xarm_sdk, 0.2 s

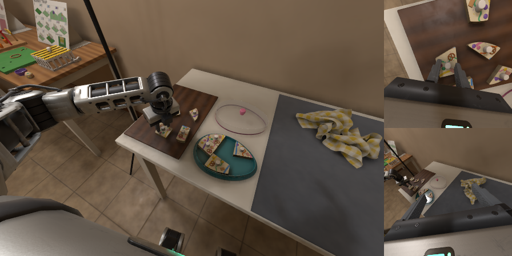R 325 -406 385, 75 49 -44, 54 -84 0, 110. L 446 242 44, 14 19 -97, 80 -60 0, 32. Base. Head 17 49. Camera 114 23 476, 62 19 -76, 29 -96 0
right.set_servo_cartesian([325.3, -405.6, 384.9, 180.0, -63.8, 32.8])
right.set_gripper_position(850)
left.set_servo_cartesian([446.1, 242.1, 44.3, -179.9, -13.5, 53.3])
left.set_gripper_position(246)
base.move(0.0, 0.0, 0.0)
head.move(16.9, 49.3)

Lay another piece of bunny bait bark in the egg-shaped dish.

right.set_servo_cartesian([325.4, -405.5, 384.9, 180.0, -63.8, 32.8])
left.set_servo_cartesian([446.4, 241.1, 38.9, -180.0, -13.4, 53.3])
head.move(16.8, 49.3)
